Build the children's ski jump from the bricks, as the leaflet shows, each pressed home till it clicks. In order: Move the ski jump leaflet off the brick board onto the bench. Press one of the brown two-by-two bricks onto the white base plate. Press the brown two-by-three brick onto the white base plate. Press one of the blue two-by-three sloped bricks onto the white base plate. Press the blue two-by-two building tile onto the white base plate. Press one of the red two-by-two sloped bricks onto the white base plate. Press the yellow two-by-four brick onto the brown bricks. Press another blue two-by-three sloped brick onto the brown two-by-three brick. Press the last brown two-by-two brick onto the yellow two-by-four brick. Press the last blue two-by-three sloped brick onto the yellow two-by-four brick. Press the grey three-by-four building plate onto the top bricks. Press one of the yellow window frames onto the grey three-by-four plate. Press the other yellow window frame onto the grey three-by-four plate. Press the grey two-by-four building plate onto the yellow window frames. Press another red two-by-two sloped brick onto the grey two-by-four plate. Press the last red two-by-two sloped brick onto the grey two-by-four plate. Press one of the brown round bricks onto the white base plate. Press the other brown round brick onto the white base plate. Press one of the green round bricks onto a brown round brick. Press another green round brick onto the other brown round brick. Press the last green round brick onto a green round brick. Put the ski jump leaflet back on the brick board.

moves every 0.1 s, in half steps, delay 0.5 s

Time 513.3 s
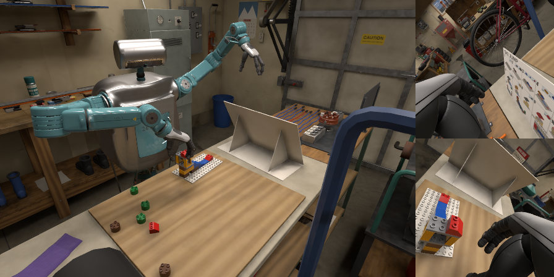C526 R471617451500600502597500525043t515518624i524576625m507576625e382561416 L554556571500600500428500569096t515512623i521394624m504394625e507555632

R481502451500538500500
R481502451497540501500
R481504451497540501500
R482504452500538500500
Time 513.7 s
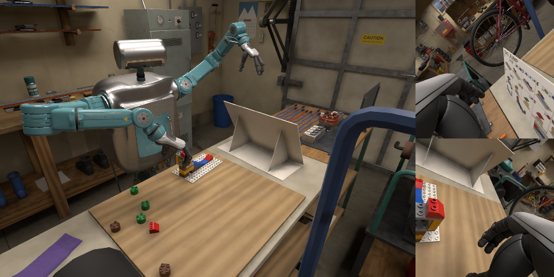C526 R468617442500600501600500500043t515518624i524576625m507576625e375561416 L554556571500600500428500569096t515512623i521394624m504394625e507555632

R484506453500538500500e487498502
R483506455499538502500
R484508457499538502500
R486512458500538500500
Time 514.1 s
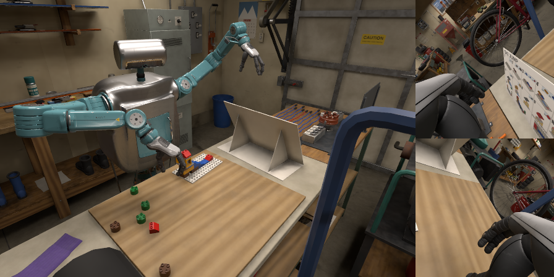C526 R464618432500600501596500472043t515518624i524576625m507576625e370562416 L554556571500600500428500569096t515512623i521394624m504394625e507555632

R486514458498538499500
R484516460497540501500
R485518463499540502500
R489520465500538500500e513498498
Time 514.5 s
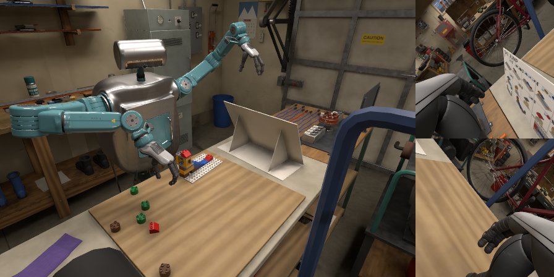C526 R460619422500600501584500446043t515518624i524576625m507576625e369562416 L554556571500600500428500569096t515512623i521394624m504394625e507555632

R489522465500538500500
R489524465499538502500
R488530467499538502500
R489532468500536500500
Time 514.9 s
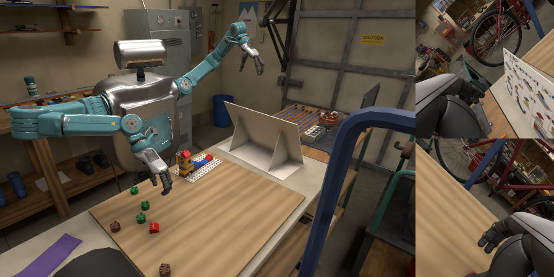C526 R457622413501600500565500424043t515518624i524576625m507576625e370563416 L554556571500600500428500569096t515512623i521394624m504394625e507555632

R491536473500532500500
R492538479499526502500
R497538486500514500500
R499534495500506500500
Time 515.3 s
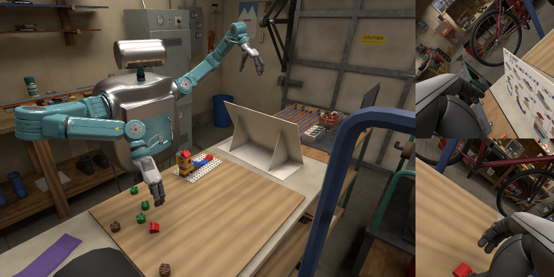C526 R455627406500600500542500409043t515518624i524576625m507576625e374564415 L554556571500600500428500569096t515512623i521394624m504394625e507555632

R498520499
hold
hold
R500502500e502492501
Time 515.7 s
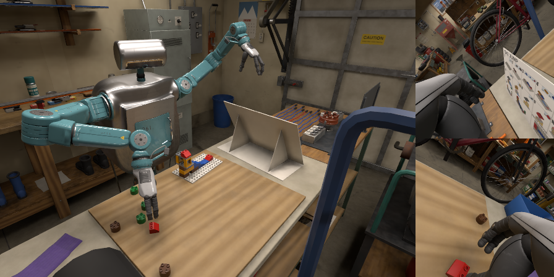C526 R453636400500600500521500402043t515518624i524576625m507576625e377568414 L554556571500600500428500569096t515512623i521394624m504394625e507555632

R500518500
R502536501
R499546502
R499546502t500503500i500497500m500497500
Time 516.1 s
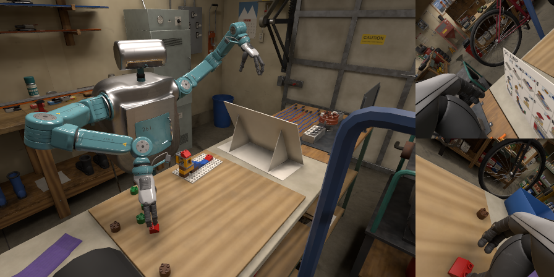C526 R453638400500600500520500402043t515518624i524576625m507576625e378569414 L554556571500600500428500569096t515512623i521394624m504394625e507555632

R500538500t500505500i500495500m500495500
R500528500i500495500m500495500
R500514500t500504500i500495500m500495500
Rt500503500i500495500m500495500
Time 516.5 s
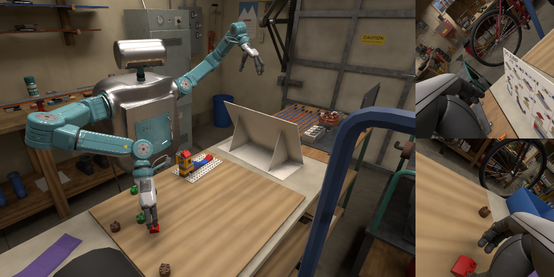C526 R453643400500600500520500402043t515518624i524576625m507576625e379571414 L554556571500600500428500569096t515512623i521394624m504394625e507555632

Rt499503500i500495500m500495500
Rt499503500i500495500m500494500
Rt500505499i499497499m499497499
Rt502520495i499491497m499491496
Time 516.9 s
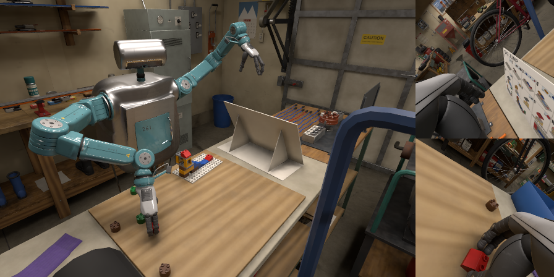C526 R452650400500600500520500402034t516522624i524571625m507571625e381574413 L554556571500600500428500569096t515512623i521394624m504394625e507555632

Rt504533488i498486495m499486493
Rt504536486i498484495m499484493
Rt504536485i497482494m499483492
R501486503t504535486
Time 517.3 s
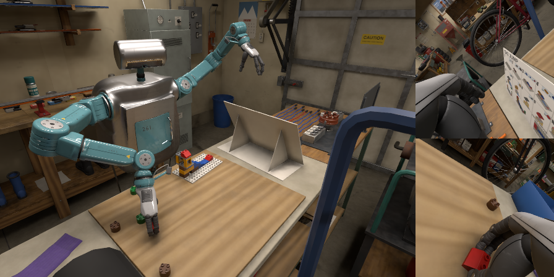C526 R453650400500600500520500402029t515523624i524567626m507567626e381574413 L554556571500600500428500569096t515512623i521394624m504394625e507555632

R500460507500496500500
R504440516500486500500e482470503
R507438530500474500500e476466504
R510446541500466500500e476474504
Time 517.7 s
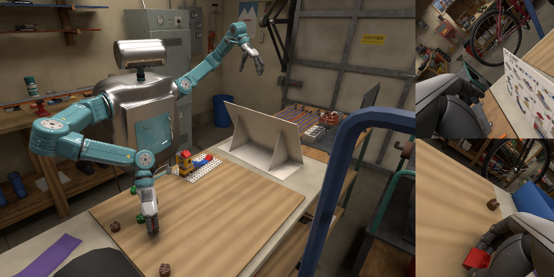C526 R453650400500600500520500402025t515526624i523566625m506566625e381574413 L554556571500600500428500569096t515512623i521394624m504394625e507555632

R510454546500462500500e479480504
R510464546500462500500e481486505
R511468547500462500500e484486504
R511472547500462500500e488488504
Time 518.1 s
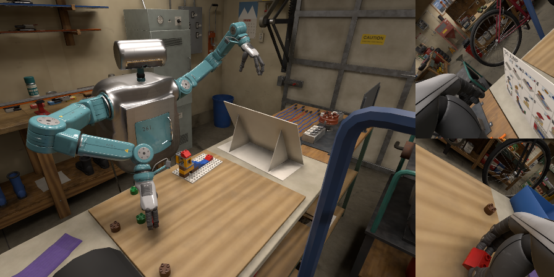C526 R453642403500600500527500404025t516526624i523566625m506566625e377569414 L554556571500600500428500569096t515512623i521394624m504394625e507555632

R510476546502462501500e486490503
R510478546502462501500e489492503
R510478546501462498500e491494504
R509482547501460498500e491492504
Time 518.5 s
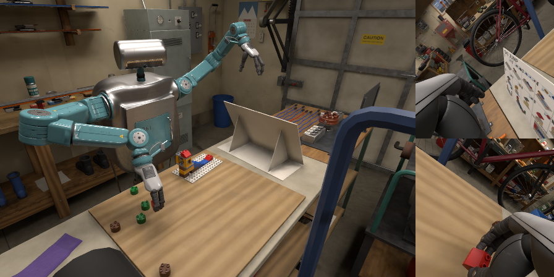C526 R455633412500600500552500414025t516526624i523566625m506566625e373565415 L554556571500600500428500569096t515512623i521394624m504394625e507555632

R510484546500462500500
R511484547500462500500t503535486m500483493
R511486547502462501500
R510488546502462501500
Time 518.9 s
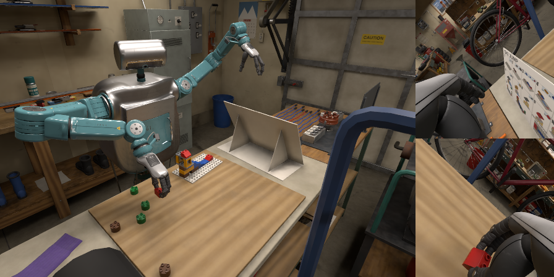C526 R458627422500600500574500432025t516526624i523566625m506566625e371563416 L554556571500600500428500569096t515512623i521394624m504394625e507555632

R510488546500462500500
R511488547500460500500
R511488547501460498500
R510488546501462498500
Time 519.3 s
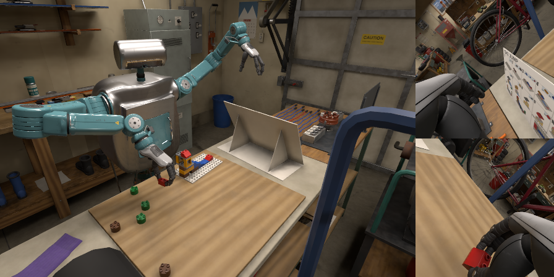C526 R460624432500600500590500456025t515526624i523566625m506566625e371562416 L554556571500600500428500569096t515512623i521394624m504394625e507555632

R510488546502462501500e515484502
R511488547502462501500
R511488547500462500500
R510488546500462500500
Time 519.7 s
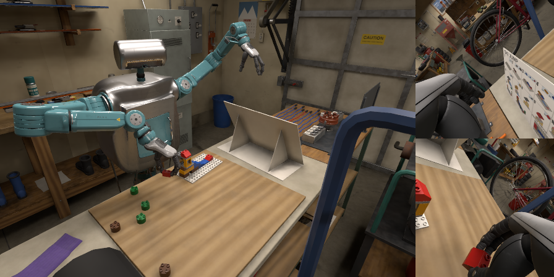C526 R462621442500600499599500483025t515526624i523566625m507566625e372560416 L554556571500600500428500569096t515512623i521394624m504394625e507555632

R510486546500462500500
R510484546500462500500
R511484547500462500500
R511484547502462501500
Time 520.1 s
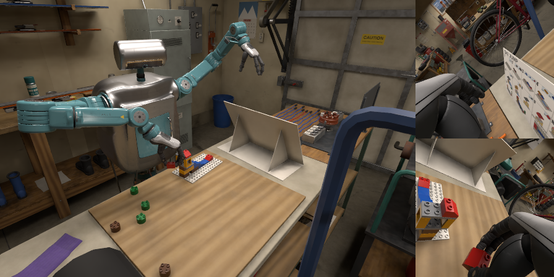C526 R464619452500600500599500511025t515526624i523566625m507566625e377558416 L554556571500600500428500569096t515512623i521394624m504394625e507555632

R510484546502462501500
R510484546501462498500e539500505
R510486546501462498500e539500505
R508490540500464500500
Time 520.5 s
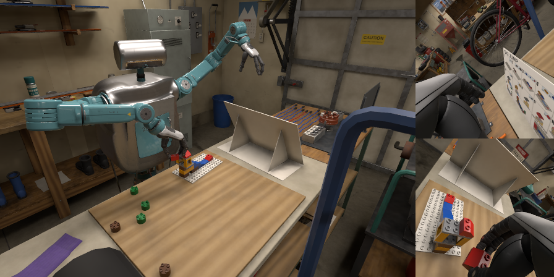C526 R467615463500600499591500542025t515526624i523566625m507566625e383557417 L554556571500600500428500569096t515512623i521394624m504394625e507555632

R507496535500470500500
R507506527500478500500
R504520516500488500500
R501520505500494500500
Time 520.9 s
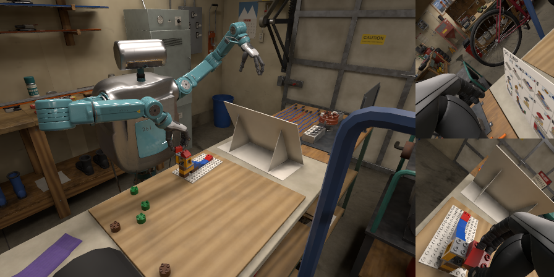C526 R468612472500600500578500563025t515526624i523566625m507566625e391557417 L554556571500600500428500569096t515512623i521394624m504394625e507555632

R499512502
hold
R500500500
hold
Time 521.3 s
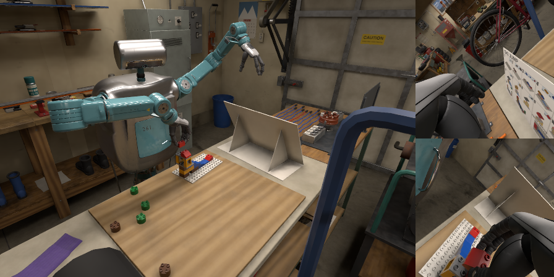C526 R470613479500600500564500577025t515526624i523566625m507566625e398559418 L554556571500600500428500569096t515512623i521394624m504394625e507555632

hold
hold
R497508501502500501500
R497518501
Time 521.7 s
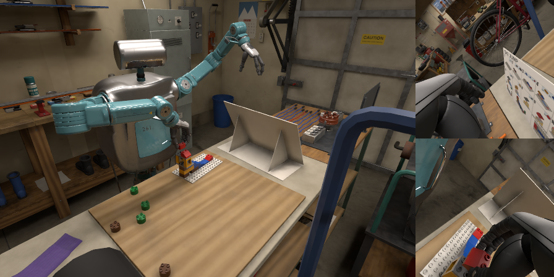C526 R470614479500600500563500578025t515526624i523566625m507566625e398560418 L554556571500600500428500569096t515512623i521394624m504394625e507555632

R498524499502498501500t502535485i499482494
R500524500
R501518498
R499514497
R499510497
R500508500e502496501
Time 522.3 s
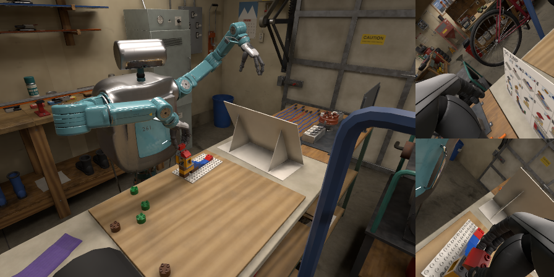C526 R470617479499600501563500578025t515526624i523566625m507566625e398562418 L554556571500600500428500569096t515512623i521394624m504394625e507555632

R504504500
R506502501
Rt505535486m498481492
R504502498
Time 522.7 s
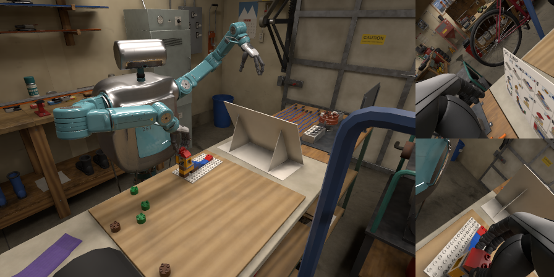C526 R469620478499600501562500578025t514526624i525566625m507567626e398564417 L554556571500600500428500569096t515512623i521394624m504394625e507555632

R499502497
R498504496
R498504499
R501504503
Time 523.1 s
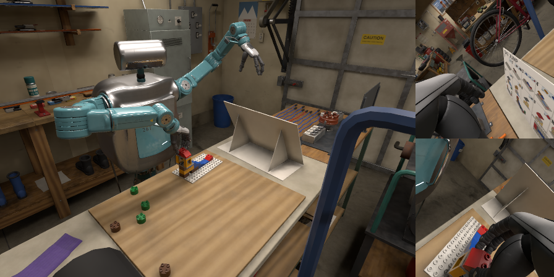C526 R470621479499600501562500578025t514526624i525566625m507566625e399563417 L554556571500600500428501569096t515512623i521394624m504394625e507555632

R501508503
R500512500
R500516500
R500518500
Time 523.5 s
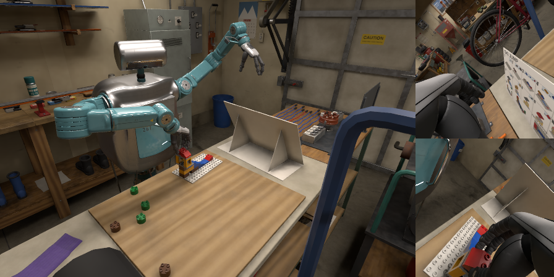C526 R470621479499600501562499578025t515526624i525566625m507566625e399563417 L554556571500600500428500569096t515512623i521394624m504394625e507555632

hold
hold
R500506500t503528491i497487496m499487495
R500500500t501510498i499496499m500495499
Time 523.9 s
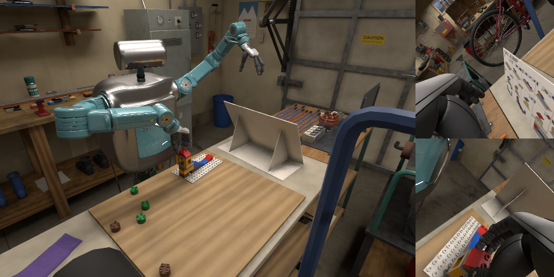C526 R470621479500600501562500578025t515526624i525566625m506566625e399564417 L554556571500600500428501569096t515512623i521394624m504394625e507555632

Rt500499500i501500500m500501500
Rt500499500i501501500
Rt500499500i500502500m500502500
Rt500499500i500502500m500502500
Rt500495500i500506500m500506500
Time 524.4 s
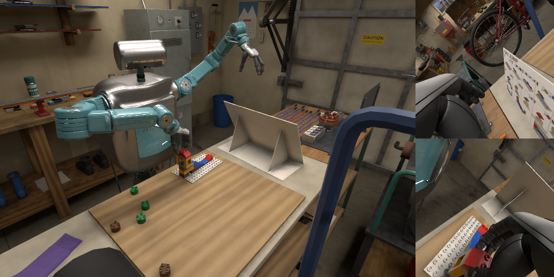C526 R470622479499600501562500578026t515525624i524566625m506566625e399564417 L554556571500600500428500569096t515512623i521394624m504394625e507555632

Rt500495500i500506500
Rt500497500i499504500
R500498500
R496478495t500498500i499502500m500503500
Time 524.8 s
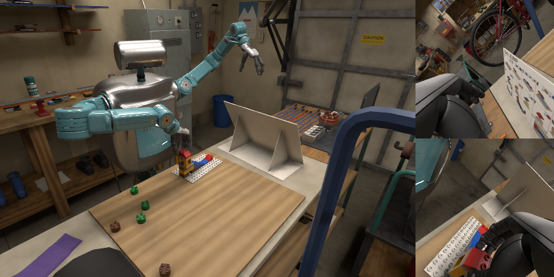C526 R470622479499600501562500578031t515523624i525568625m507568626e399564417 L554556571500600500428500569096t515512623i521394624m504394625e507555632

R490454485500498500500
R475456457500494500500t500499500i500502500e456492492
R460476427500492500500
R448498408500490500500
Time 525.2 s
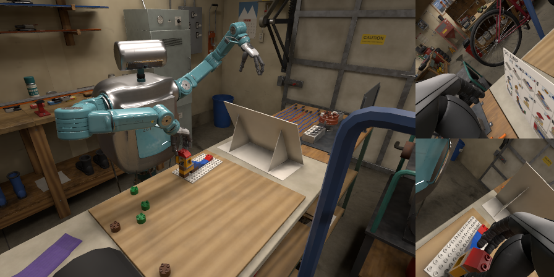C526 R470622479499600501562500578040t515519624i524574625m507574626e399564417 L554556571500600500428500569096t515512623i521394624m504394625e507555632

R443512402499488502500
R443520402499486502500e429530494
R443524405500484500500e433524499
R442526404500482500500
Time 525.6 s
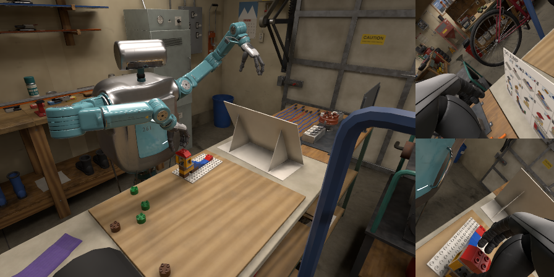C526 R465614470500600501559499580044t515517624i524576625m507576626e390564416 L554556571500600500428501569096t515512623i521394624m504394625e507555632

R439528404497482501500
R441528405497480501500
R440528407499478502500
R440526407499476502500e479508504
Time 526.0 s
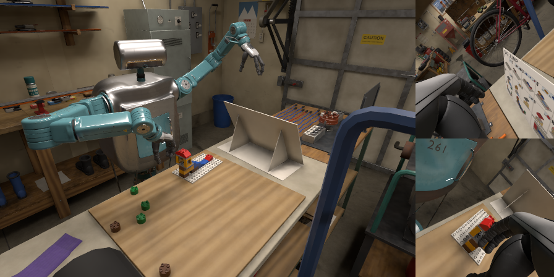C526 R453618450500600501551499586044t515517624i524576625m507576626e374571414 L554556571500600500428501569096t515512623i521394624m504394625e507555632

R438524406497476501500e490504501
R438522406497474501500e495504501
R438522409497472501500
R446526423497474501500
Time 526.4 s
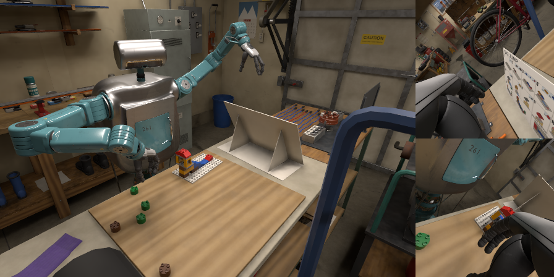C526 R440623430500600501538499592044t515517624i524576625m507576626e365576415 L554556571500600500428500569096t515512623i521394624m504394625e507555632

R458534439499480502500
R475538461499486502500
R490538482
R499526495
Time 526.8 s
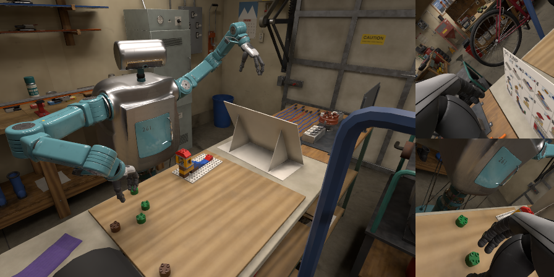C526 R427628410501600501520499598044t515517624i524576625m507576626e363577415 L554556571500600500428501569096t515512623i521394624m504394625e507555632

hold
hold
hold
R499520502
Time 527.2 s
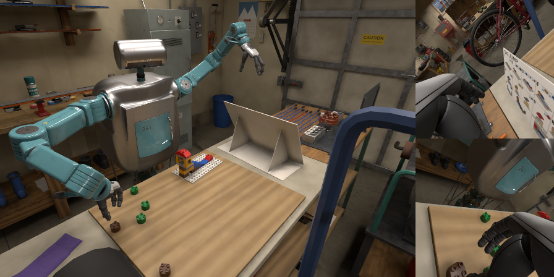C526 R420636401500600501510499600044t515517624i524576625m507576626e365580415 L554556571500600500428500569096t515512623i521394624m504394625e507555632

R499538502
R499548502
R500544500t500503500i500497500m500496500
R500538500t500505500i500495500m500494500e508506498
R500528500t500505500i500495500
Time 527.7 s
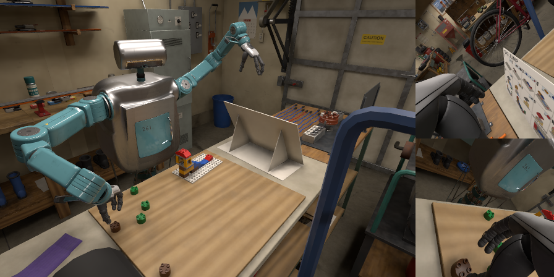C526 R421637401500600500510500600044t515517624i524576625m507576626e365581415 L554556571500600500428500569096t515512623i521394624m504394625e507555632

R500514500t500504500i500495500m500494500
Rt500504500i500495500m500494500
Rt500504500i500495500m500494500
Rt500504500i500495500m500494500
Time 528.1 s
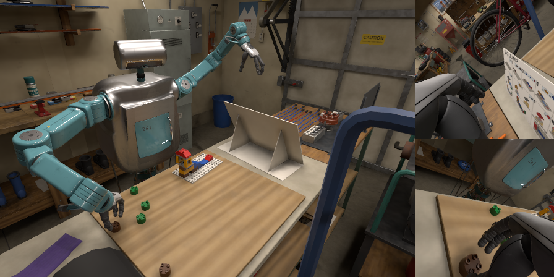C526 R420647401500600500510500600041t515519624i524575625m507574626e366584414 L554556571500600500428500569096t515512623i521394624m504394625e507555632

Rt500499500i500495500m500499499
Rt500505499i499498499m500496498
Rt501516496i499494498m499493497
Rt502525493i498491497m499489496
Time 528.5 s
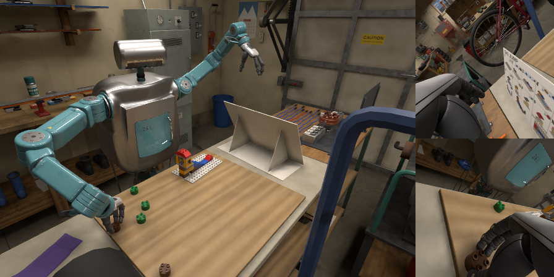C526 R420649401500600500510500600029t515524624i524568625m507567626e366584414 L554556571500600500428500569096t515512623i521394624m504394625e507555632

Rt502519495i499493498m500491497
R503486502t501518495i499492498
R511464509500502500500
R530454523500506500500m499490496
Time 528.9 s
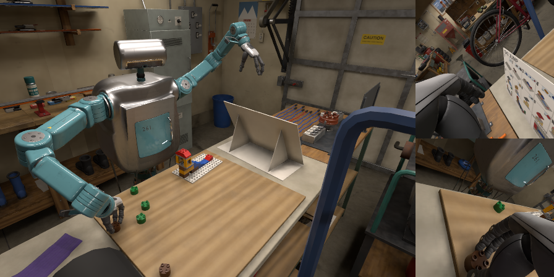C526 R420649401500600500510500600026t515524624i524565625m506565625e366584414 L554556571500600500428500569096t515512623i521394624m504394625e507555632

R554460542500510500500
R575474557500514500500
R585486564500516500500e536492494
R588494567500514500500t501519494i499491497e545492495
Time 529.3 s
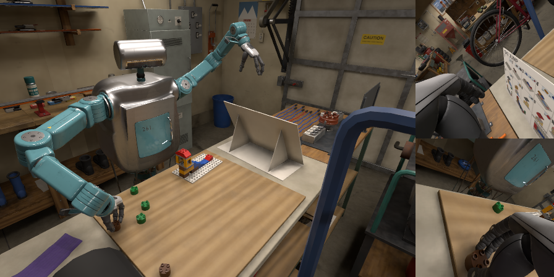C526 R421646402500600500510500599024t515526624i524565625m507565626e366583414 L554556571500600500428500569096t515512623i521394624m504394625e507555632

R588496567500510500500t502522494i498489497m500489496e554496496
R588496567501506498500t502524492i498488496m500487495e560500497
R589498566t502525492e570502500
R589500566501496498500e579502506
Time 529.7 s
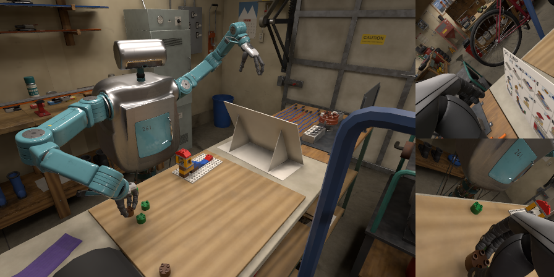C526 R436640413500600500519500598024t515526624i524565625m506565625e371581414 L554556571500600500428500569096t515512623i521394624m504394625e507555632

R589500566501490498500e592502511
R588500567500486500500e595504518
R587502569500484500500e597504526
R582502573501484498500e591504532
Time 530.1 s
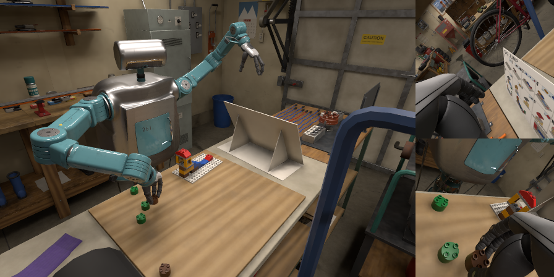C526 R454639427500600500524500597024t515526624i524565625m507565625e384581413 L554556571500600500428500569096t515512623i521394624m504394625e507555632

R576500579499488497500e586502536
R567498585498492499500e573502537
R560498590e566500538
R554498596501502498500e562498537
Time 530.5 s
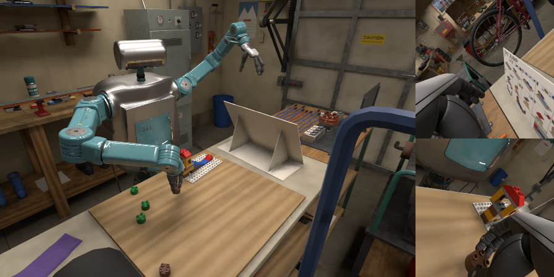C526 R473640441499600500515500599024t515526624i524565625m507564625e404581417 L554556571500600500428500569096t515512623i521394624m504394625e507555632

R547496599501504498500e553496537
R542496600501506498500e549496539
R540498599501508498500e548498541
R535502592500508500500e545500541
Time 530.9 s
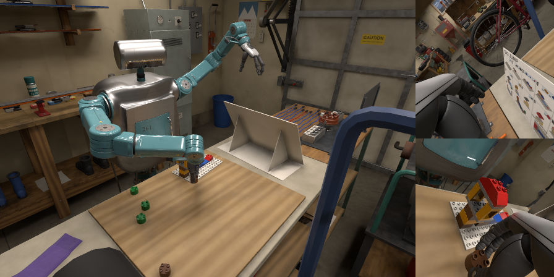C526 R488639459499600499509501600024t515526624i524565625m507564625e421582425 L554556571500600500428500569096t515512623i521394624m504394625e507555632

R530508577500506500500e537502539
R522514556501504498500
R512524531
R504524512
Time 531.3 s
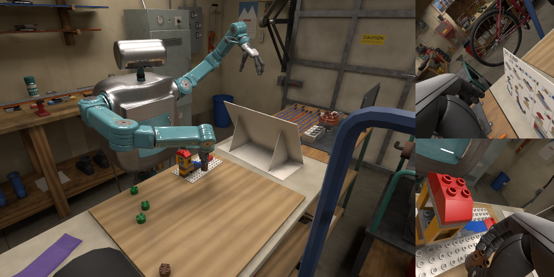C526 R498639483500600500513500599024t515526624i524565625m507564625e432581434 L554556571500600500428500569096t515512623i521394624m504394625e507555632

hold
R500502500
hold
hold
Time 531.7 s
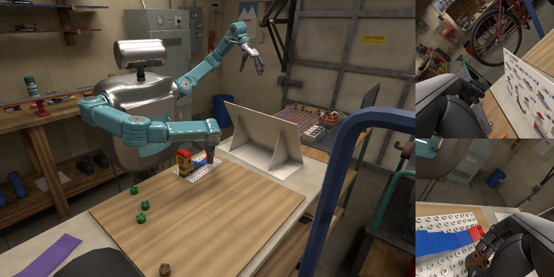C526 R502643493500600500516500599024t515526624i524565625m507564625e438582440 L554556571500600500428500569096t515512623i521394624m504394625e507555632

R500508500501500503500
R500514500
R502516501
R502514501
R502510501
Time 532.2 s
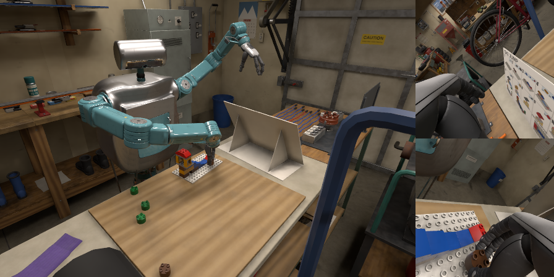C526 R502643493500600500516500599024t515526624i524565625m507564625e438583441 L554556571500600500428500569096t515512623i521394624m504394625e507555632

R500506500
R497504498
R495502497
R498502496
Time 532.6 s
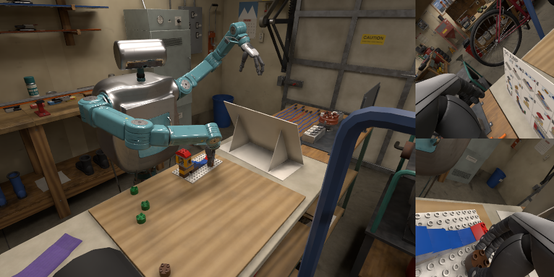C526 R503646494499600500516500599024t515526624i524565625m507564625e439585441 L554556571500600500428500569096t515512623i521394624m504394625e507555632

hold
R503502499
R504502500
R499502502
